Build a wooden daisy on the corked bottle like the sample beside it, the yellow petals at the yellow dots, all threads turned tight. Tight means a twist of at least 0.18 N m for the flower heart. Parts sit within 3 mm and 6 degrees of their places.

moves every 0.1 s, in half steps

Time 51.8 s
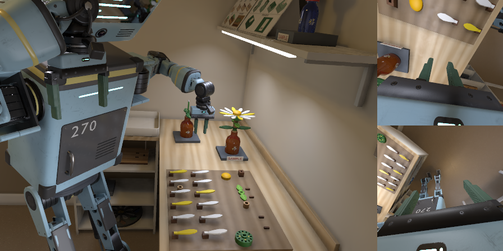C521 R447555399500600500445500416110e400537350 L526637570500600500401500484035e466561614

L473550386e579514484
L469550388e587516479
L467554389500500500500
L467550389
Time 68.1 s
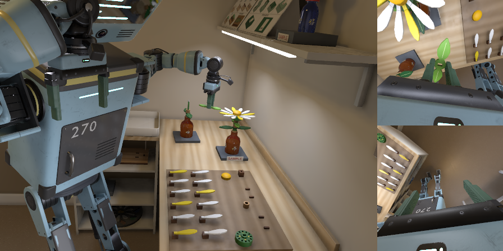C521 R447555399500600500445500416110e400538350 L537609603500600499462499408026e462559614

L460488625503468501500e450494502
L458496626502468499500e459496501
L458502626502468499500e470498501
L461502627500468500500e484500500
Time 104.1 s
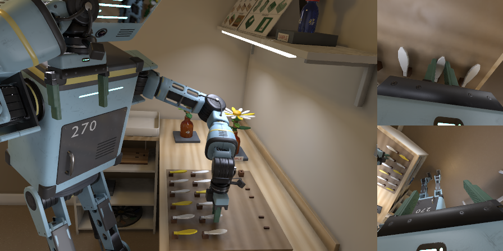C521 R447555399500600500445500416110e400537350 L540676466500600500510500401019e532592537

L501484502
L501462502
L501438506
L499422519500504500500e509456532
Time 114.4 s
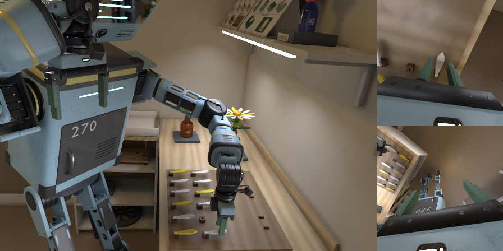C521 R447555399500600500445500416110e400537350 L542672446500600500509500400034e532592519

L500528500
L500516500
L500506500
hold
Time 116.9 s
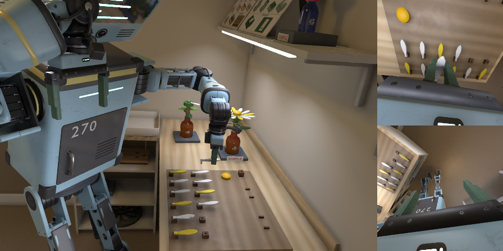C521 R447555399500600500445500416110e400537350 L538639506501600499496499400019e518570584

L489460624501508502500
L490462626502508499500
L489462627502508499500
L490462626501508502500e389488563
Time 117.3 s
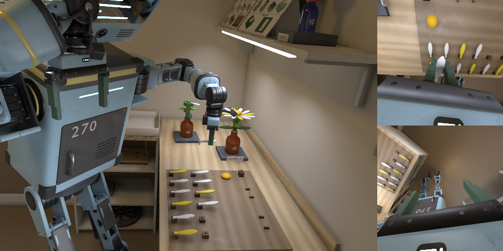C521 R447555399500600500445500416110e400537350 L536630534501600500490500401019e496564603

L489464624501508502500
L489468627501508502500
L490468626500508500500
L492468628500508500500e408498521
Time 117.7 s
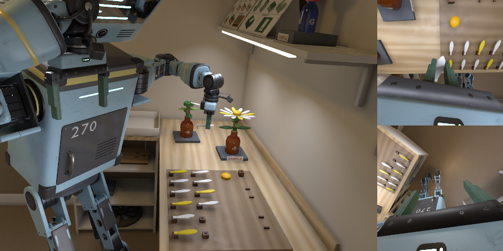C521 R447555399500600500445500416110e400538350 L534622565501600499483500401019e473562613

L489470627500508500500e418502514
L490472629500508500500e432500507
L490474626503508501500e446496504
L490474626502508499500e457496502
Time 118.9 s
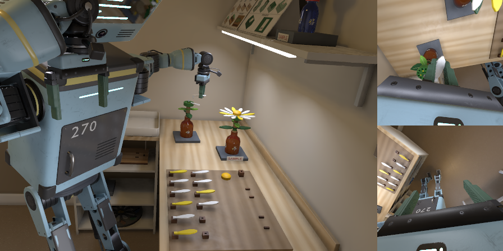C521 R447555399500600500445500416110e400538350 L528611647501600499466499406019e458561615

L500538551
L503532524
L501518506
hold
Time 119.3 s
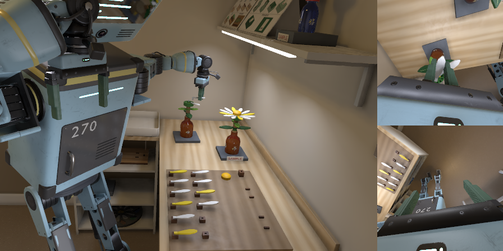C521 R447555399500600500445500416110e400537350 L528617654501600500465500406019e461563615

hold
hold
hold
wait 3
L499508498500502500500
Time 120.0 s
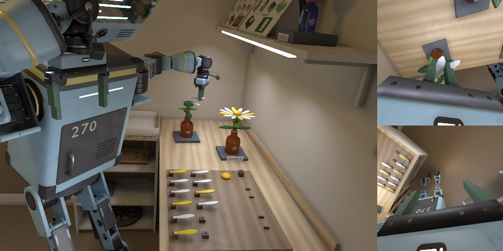C521 R447555399500600500445500416110e400537350 L528617654501600500465500406019e461563615

L499516498
L499518498502502499500
L502518499
L503518501
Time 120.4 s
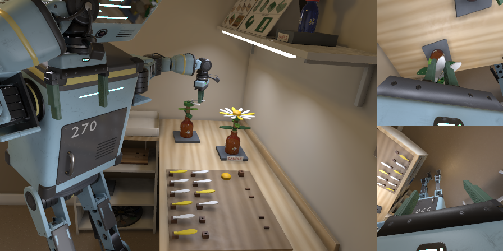C521 R447555399500600500445500416110e400537350 L528621654501600501464501407019e460564615

L503520501
L500516500
L500512500
hold
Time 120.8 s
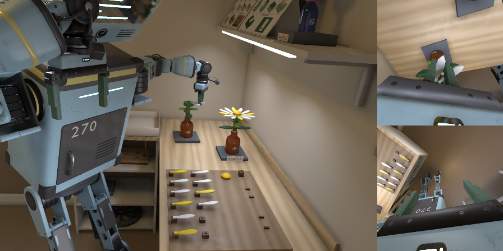C521 R447555399500600500445500416110e400537350 L529624654501600501464501407019e461566615

L500502500
hold
hold
L500500500499500498510
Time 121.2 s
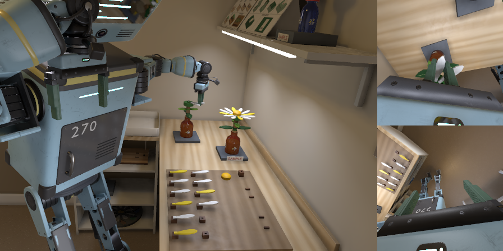C521 R447555399500600500445500416110e400537350 L529624654501600501464501407020e461566615

L500500500499500498507
hold
hold
L500498500
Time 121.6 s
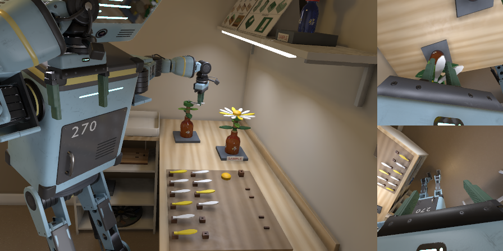C521 R447555399500600500445500416110e400537350 L529624654502600500464501407026e460566615

L499482498
L500464496
L501454474501498502500
L503456445501496502500
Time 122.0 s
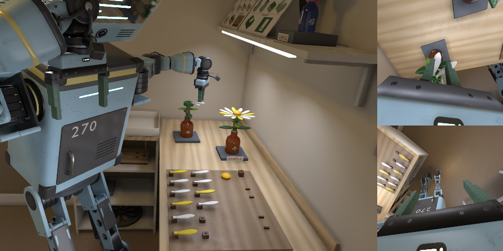C521 R447555399500600500445500416110e400537350 L529616650502600501465501407026e459563615

L502478413500494500500
L502502390498494501500
L502518376498492501500e469510499
L503522371498492501508e479512500
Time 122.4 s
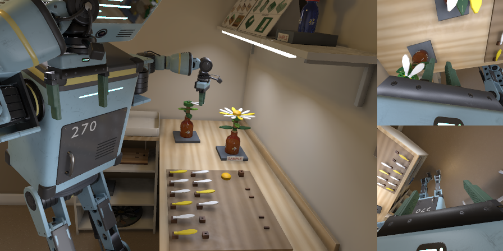C521 R447555399500600500445500416110e400537350 L529617626501600501470501405026e452563615

L503522371500492500500e488508500
L501522372500492500500e500504500
L500526373498492501500e512506500
L501524372497492499500e522506501
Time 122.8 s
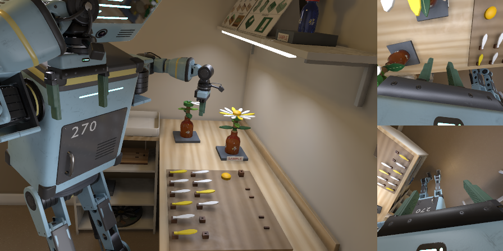C521 R447555399500600500445500416110e400537350 L529621599501600501475502403034e452564615

L500526373497492499500e533504501
L499526371498492501500e547504500
L498528374498492501500e559504498
L498528374498492501500e570504494
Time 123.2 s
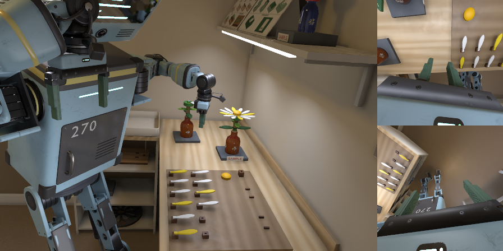C521 R447555399500600500445500416110e400537350 L528627572501600501481501402034e461565615

L496528375500492500500e585506487
L494530376500492500500
L495528377497492499500
L494530379498492501500
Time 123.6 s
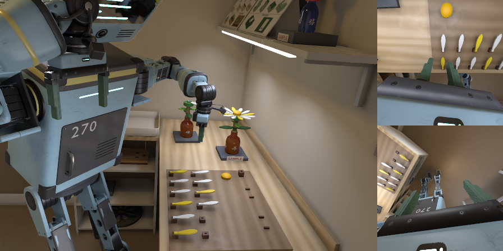C521 R447555399500600500445500416110e400537350 L526633545501600500486501401034e481565610

L494530376500492500500
L494532376500492500500
L495532377499492498500
L494532379499490498500e611516405
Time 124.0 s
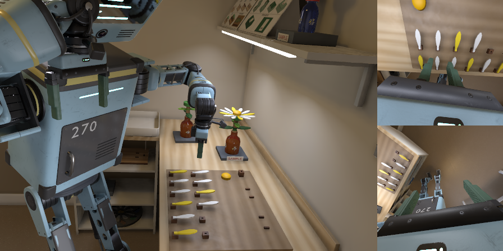C521 R447555399500600500445500416110e400538350 L524640518501600501492501400034e508568595

L493532377498490501500e604514393
L494532379498492501500
L491536378500492500500
L490534376499492498500
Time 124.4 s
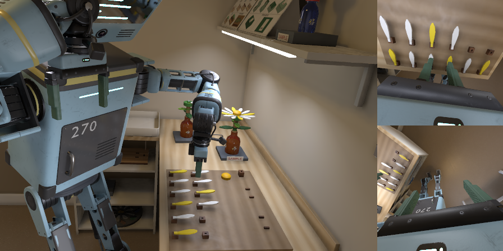C521 R447555399500600500445500416110e400537350 L522648492500600501499501400034e528572570

L490534376499492498500
L491536378497492499500e535528373
L489538379498494501500e523526373
L489538379500494500500e511530376
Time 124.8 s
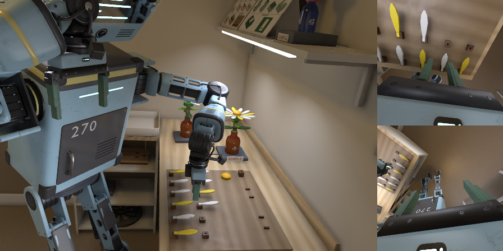C521 R447555399500600500445500416110e400537350 L520654469500600500504500400034e535579541

L490536383499492498500e499532380
L491536389497492499500e489530390
L493540416
L495542447500498500500
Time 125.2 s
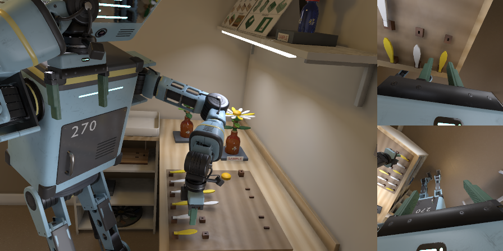C521 R447555399500600500445500416110e400537350 L517664445500600500509500400034e533585518

L499534478
L500518493
L502506499497500499500
hold
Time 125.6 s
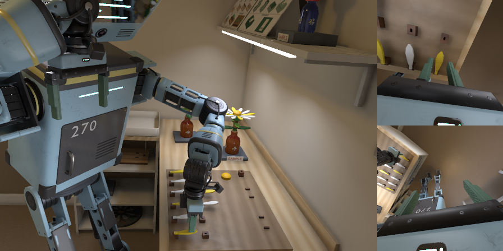C521 R447555399500600500445500416110e400537350 L517667443500600500509500400034e532589515

hold
hold
hold
L498512501
L497524502
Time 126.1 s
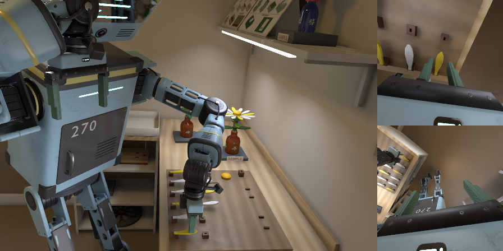C521 R447555399500600500445500416110e400537350 L516669443500600500509500400034e532589515

L495534503
L497534502
L498528501
L499518498
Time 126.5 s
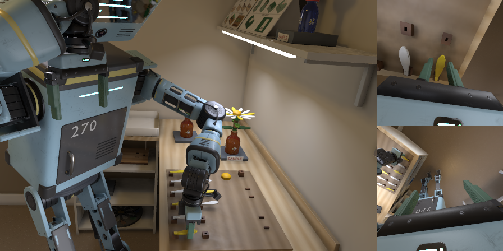C521 R447555399500600500445500416110e400537350 L516675443500600500509500400034e530593514

hold
hold
L501500502
L501500502500500500475
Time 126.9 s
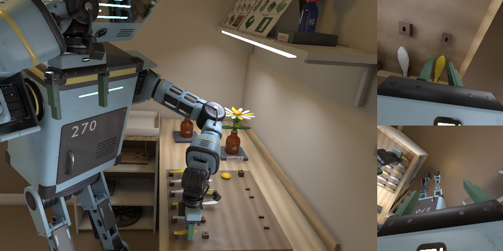C521 R447555399500600500445500416110e400537350 L516676443500600500509500400033e530593514

hold
hold
hold
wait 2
L500484500
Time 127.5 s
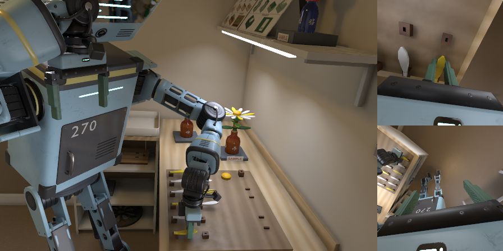C521 R447555399500600500445500416110e400537350 L516676443500600500509500400019e530593514

L500462500500498500500e511476503
L501438506500496500500e515462510
L503426517500494500500
L508426549500480500500
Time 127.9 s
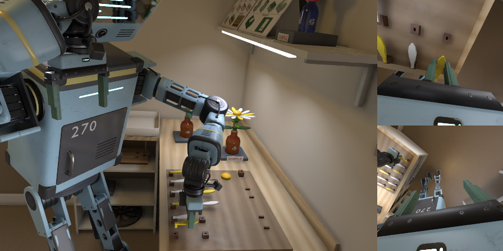C521 R447555399500600500445500416110e400537350 L516666444500600500511500401019e533587517

L509438587500464500500
L512448611500454500500
L514454622501450502500e501466625
L513458625503450501500
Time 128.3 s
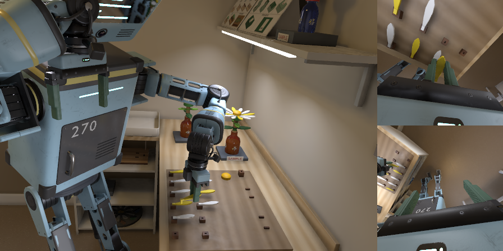C521 R447555399500600500445500416110e400537350 L519652466500600499542499409019e535580541

L511458626503448501500
L512458623500448500500
L510460624500448500500
L508460625503448501500
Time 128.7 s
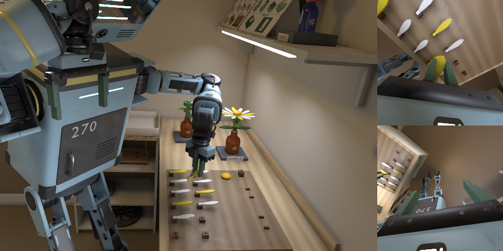C521 R447555399500600500445500416110e400538350 L522644490500600499569499428019e527574570

L506462624503448501500
L505462623501448502500
L504462625501448502500
L502462626502448499500
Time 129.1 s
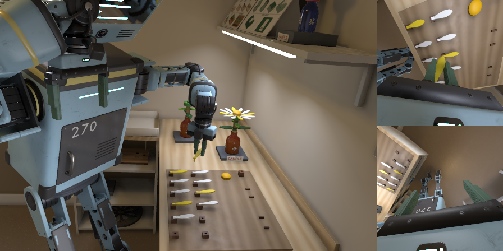C521 R447555399500600500445500416110e400538350 L524635520499600499593500464019e508568595

L500462627502446499500e374480581
L499464626503446501500
L498466624501446502500
L495468626501446502500
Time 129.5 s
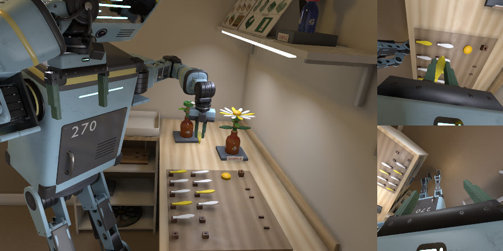C521 R447555399500600500445500416110e400537350 L524627547499600500600501504019e480564611

L493466627502446499500e381496526
L490468626502446499500e391500515
L488470625503446501500e405498507
L484472627503446501500e415494501
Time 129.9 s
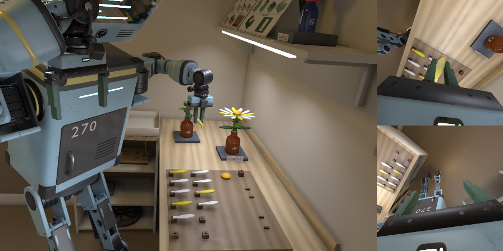C521 R447555399500600500445500416110e400538350 L522620575499600499590501543019e457563615

L484472627503446501500e429494498
L480474628500444500500e437494495
L476476625502444499500e445494493
L469480625503444501500e454492492
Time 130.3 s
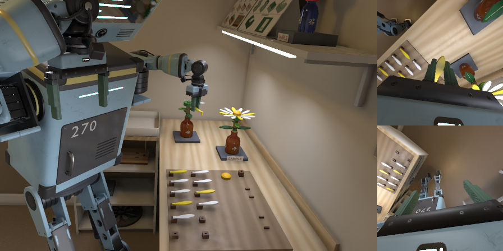C521 R447555399500600500445500416110e400537350 L518615602499600499565501576019e442562614

L466482624503446501500e464492493
L461484623503446501500e471492494
L455486621503446501500e475494494
L450490620503446501500
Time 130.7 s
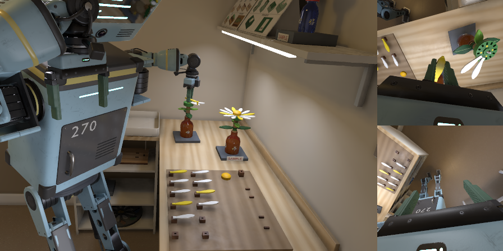C521 R447555399500600500445500416110e400538350 L510611629499600499530501595019e435560613

L445494616503446501500
L442500606503450501500
L442506592503456501500
L455522566502468499500
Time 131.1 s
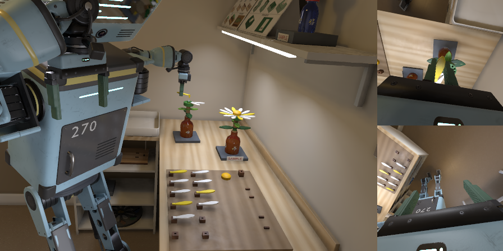C521 R447555399500600500445500416110e400537350 L498611652499600499493501600019e433559612

L472536540502482499500
L490532518
L499518505501498502500
L502508499
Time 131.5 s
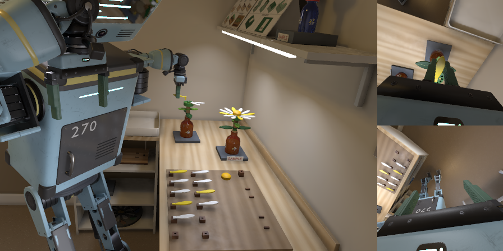C521 R447555399500600500445500416110e400537350 L494617658499600500484500599019e432562612

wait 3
L500500500
hold
hold
L498508501
L497518502499500498500
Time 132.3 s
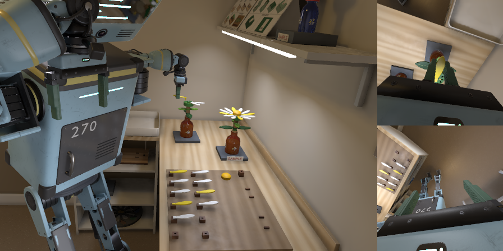C521 R447555399500600500445500416110e400537350 L494618658499600500484500599019e433562612

L497524502
L497524499
L500520500
L500516500
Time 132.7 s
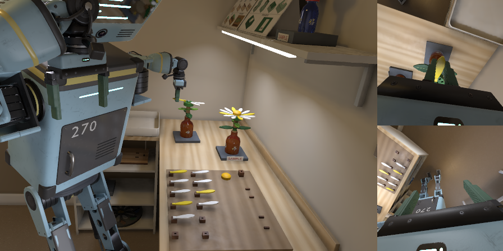C521 R447555399500600500445500416110e400537350 L494623658499600499484501599019e432564612

hold
hold
hold
L500500500500500500510
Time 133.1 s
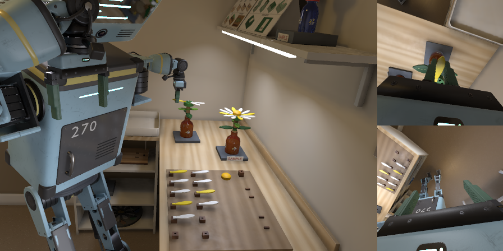C521 R447555399500600500445500416110e400537350 L494624658499600499484501599019e432565612

L500500500500500500507
hold
hold
L500494500e500504500
L500480500e500498500
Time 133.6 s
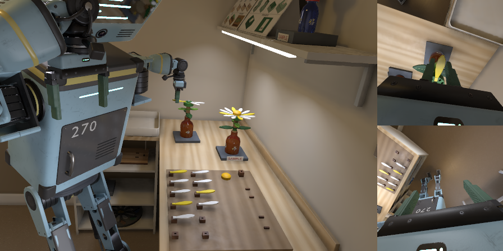C521 R447555399500600500445500416110e400537350 L494623658499600499484501599026e432565612

L500466500
L500456500
L502458492
L505468476
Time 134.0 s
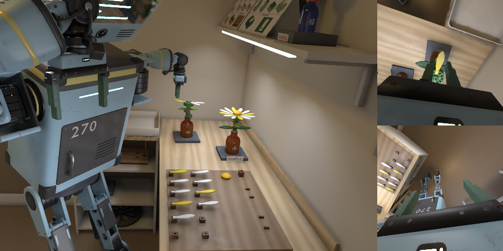C521 R447555399500600500445500416110e400537350 L494615657499600499484501599026e432562612

L507482464
L507494457502500499500
L506500462
L504500479e492512498
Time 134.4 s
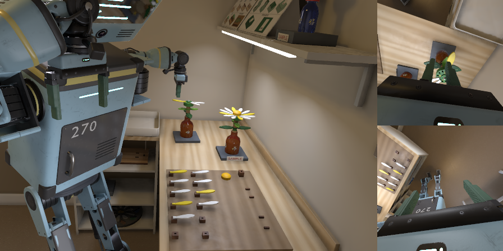C521 R447555399500600500445500416110e400537350 L495613649500600500485500599026e428560611

L502500492e498514501
hold
hold
hold
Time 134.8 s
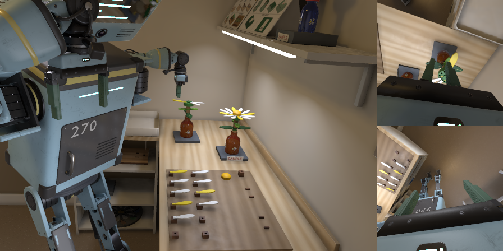C521 R447555399500600500445500416110e400537350 L496613648500600500484500599026e428562611

hold
L504500495 B499501501
L515500486500502500500 B497503505
L525500476500504500500 B494505509
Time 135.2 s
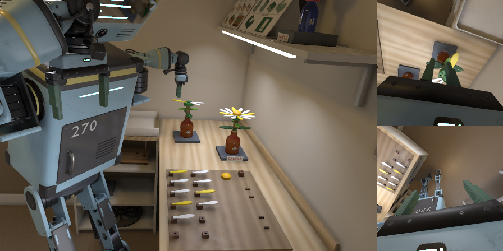C521 R448555400500600500446500416110e400537350 L496613648500600500485500599026e427562612

L533502469500504500500 B492506512
L533502469500506500500 B492507513
L528500472 B493506511
L519500482 B496504507
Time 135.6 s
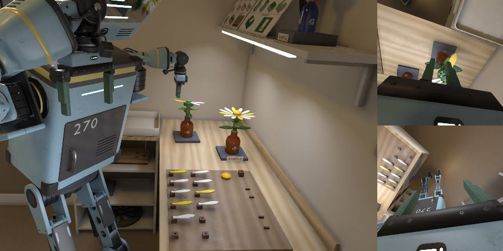C521 R449555406500600500449500414110e404537354 L495613649500600500484500599026e425561617

hold
hold
hold
hold
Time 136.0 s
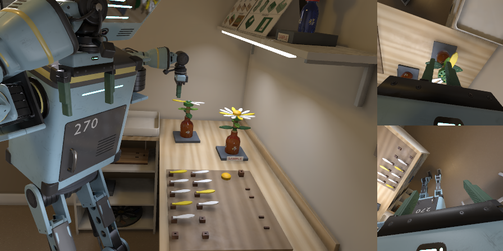C521 R449555406500600500449500414110e405537354 L496613648500600500484500599026e425561618

hold
L505502485500508500508
L515506466500518500500
L527510435500532500500
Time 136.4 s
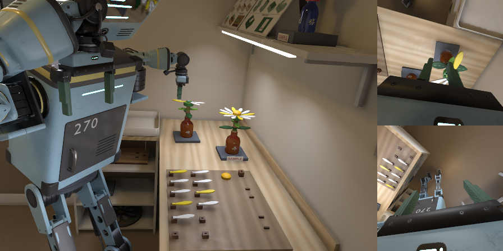C521 R449555406500600500449500414110e404537354 L498614643500600500493500600034e425562618

L535516410500546500500
L538520392498554501500e515510505
L540522386498558501500e523512507
L538522383498560501500e531510510
